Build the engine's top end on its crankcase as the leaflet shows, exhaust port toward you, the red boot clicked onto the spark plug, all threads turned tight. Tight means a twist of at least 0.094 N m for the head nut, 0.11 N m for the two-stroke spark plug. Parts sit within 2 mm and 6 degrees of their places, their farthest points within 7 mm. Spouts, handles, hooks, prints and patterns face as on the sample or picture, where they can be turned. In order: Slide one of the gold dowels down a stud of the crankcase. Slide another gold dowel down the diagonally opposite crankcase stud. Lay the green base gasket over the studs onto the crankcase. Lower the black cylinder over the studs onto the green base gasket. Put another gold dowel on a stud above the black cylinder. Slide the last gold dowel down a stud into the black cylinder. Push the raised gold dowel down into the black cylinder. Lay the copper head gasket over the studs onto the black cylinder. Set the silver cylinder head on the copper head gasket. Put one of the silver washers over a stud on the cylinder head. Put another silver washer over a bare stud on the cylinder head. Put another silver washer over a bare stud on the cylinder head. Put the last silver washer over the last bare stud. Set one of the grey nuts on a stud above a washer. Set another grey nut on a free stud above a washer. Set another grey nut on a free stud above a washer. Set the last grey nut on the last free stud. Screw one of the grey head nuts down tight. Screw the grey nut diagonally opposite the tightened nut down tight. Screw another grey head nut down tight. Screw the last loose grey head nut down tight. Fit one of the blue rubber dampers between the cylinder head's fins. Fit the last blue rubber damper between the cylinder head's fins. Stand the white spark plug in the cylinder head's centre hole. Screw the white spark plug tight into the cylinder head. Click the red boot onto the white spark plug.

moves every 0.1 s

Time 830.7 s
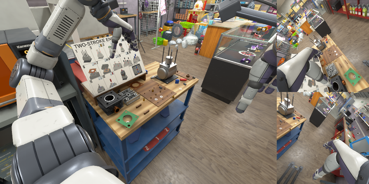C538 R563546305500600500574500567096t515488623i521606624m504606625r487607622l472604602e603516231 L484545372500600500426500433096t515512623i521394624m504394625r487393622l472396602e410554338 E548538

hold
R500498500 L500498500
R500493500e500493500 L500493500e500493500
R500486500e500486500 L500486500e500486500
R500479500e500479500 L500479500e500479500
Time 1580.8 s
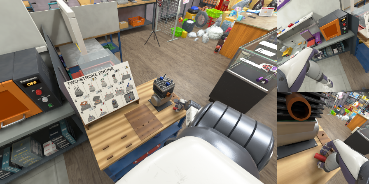C546 R574701394475597508529499596032t515524625i524570625m507571626r490540566l479539559e557633291 L355577210512598512570500429096t515512623i521394624m504394625r487393622l472396602e401585136 E456547

hold
hold
Rt500506500i500496500m500494500
Rm500495500
Rt500506500i500496500m500495500
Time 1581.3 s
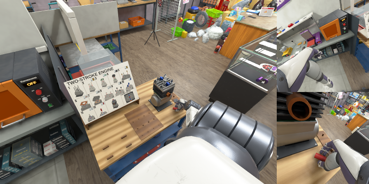C546 R574701394475597508529499596024t515528625i524568625m506567625r490540566l479539559e557633291 L355577210512598512570500429096t515512623i521394624m504394625r487393622l472396602e401585136 E456547

Rt500505500i500495500m500495500
Rt500504500m500495500
Rt500505500i500495500m500495500
Rt500500499i500495500m500499500
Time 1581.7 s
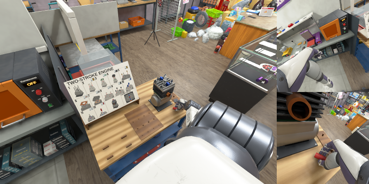C546 R574701394475597508529499596016t515532625i524562626m506563626r490540566l479539559e557633291 L355577210512598512570500429096t515512623i521394624m504394625r487393622l472396602e401585136 E456547

Rt500503499i500499500m500498499
Rt501511497i499497499m500495498r500500498l500500499
Rt502519494i499494497m500491496r500500497l500500497
Rt502523492i498490497m499489496
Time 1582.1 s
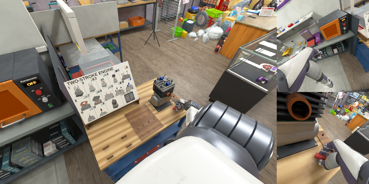C546 R574701394475597508529500596014t515533624i524562625m507563625r490540565l479540558e557633291 L355577210512598512570500429096t515512623i521394624m504394625r487393622l472396602e401585136 E456547

Ri498490496r500500497l501500497
Rm499489496r500500497
Rr500500497l501501498
Rr500500497l500500498
hold
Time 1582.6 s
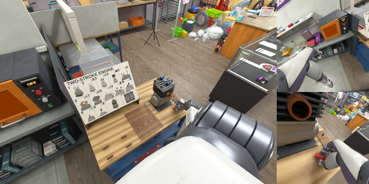C546 R574701394475597508529500596013t515534624i523562625m506562625r490540560l479540554e557633291 L355577210512598512570500429096t515512623i521394624m504394625r487393622l472396602e401585136 E456547

R500501500t502521492i499491497r500501497l500500498
Rt502520493l500501498
R500498500t502518494i499492498m500491497
R500496500t502517494r499501498l500501499
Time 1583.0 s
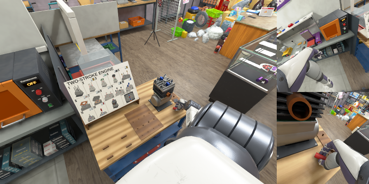C546 R574701394475597508529500596014t515534624i523562625m506562625r490541558l479541552e557633291 L355577210512598512570500429096t515512623i521394624m504394625r487393622l472396602e401585136 E456547

R500492500t501516495i499493498l500501499
R500491500t501510497i500495498m499494497
R500490500r500502499
R500490500i500496499
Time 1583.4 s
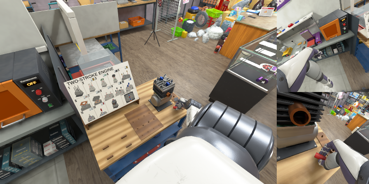C546 R574698394475597508529500596014t515533624i524562625m506562625r490543556l478542551e557633290 L355577210512598512570500429096t515512623i521394624m504394625r487393622l472396602e401585136 E456547

R500491501
R501493501
R500496500
hold
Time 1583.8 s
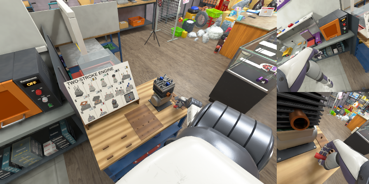C547 R574695394475597508529500596014t515533624i524562625m506562625r490543556l478542551e557633290 L355577210512598512570500429096t515512623i521394624m504394625r487393622l472396602e401585136 E456547

hold
hold
R499494500499499498500
R498487499498498495500t500510497m500495498
R494473498497497489500
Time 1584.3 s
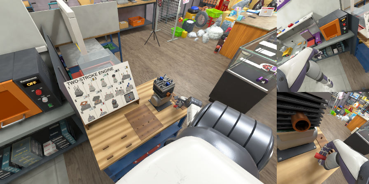C547 R574694394477597507529500596014t515533624i524562625m506562625r490543556l478542551e556633289 L355577210512598512570500429096t515512623i521394624m504394625r487393622l472396602e401585136 E456547

R491462496496496484500
R488449495496494479500m500494498
R488442493495494476500t501512496i499494498
R487438494495493474500t501513496m500493497
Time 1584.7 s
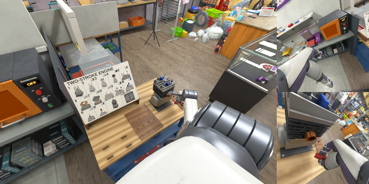C546 R571676391503600501522498598014t515533624i524562625m507563625r490543556l478542551e555634286 L355577210512598512570500429096t515512623i521394624m504394625r487393622l472396602e401585136 E456547

R486439495495493473500t501514496i499493498m499492497
R484440498495493473500
R481440501496493472500
R477443508496493471500i499494498
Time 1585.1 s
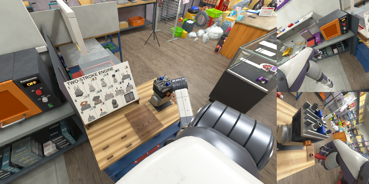C546 R567655390534594498514498599014t515533624i524562625m506562625r490543556l478542551e555633290 L355577210512598512570500429096t515512623i521394624m504394625r487393622l472396602e401584136 E456547

R473446515496493470500
R470450522496493469500
R469454526497493469500
R468460530498493469500t501512497i499495499m500494498
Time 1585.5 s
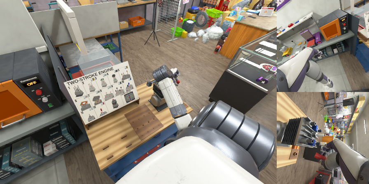C546 R557632397571570499502499600014t515533624i524562625m506562625r490543556l478542551e555629305 L355577210512598512570500429096t515512623i521394624m504394625r487393622l472396602e401584136 E456547

R468466531498493470500t500510497i499496499m500495498
R470476530498494474500
R474484526499495479500
R481496520500496485500
